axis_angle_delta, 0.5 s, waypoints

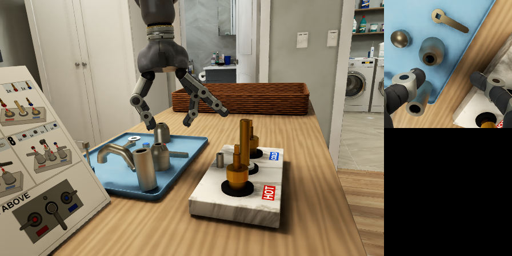R 645 14 965, -3 1 -100, -87 -50 3, 62, tips 0 -43 176, 30 122 159, 0 41 178, -30 125 157. Base. Camera 327 537 1117, 43 -86 -28, -90 -43 -5

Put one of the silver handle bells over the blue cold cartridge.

position: 2.9 1.1 -3.0; rotation: -0.11 -0.25 0.96 7.7; gripper: 6.2; thumb: 0.0 0.0 0.0; index: 0.0 0.4 -0.4; middle: 0.0 0.1 0.0; ring: 0.0 0.0 0.0
base: 0.0 0.0 0.0
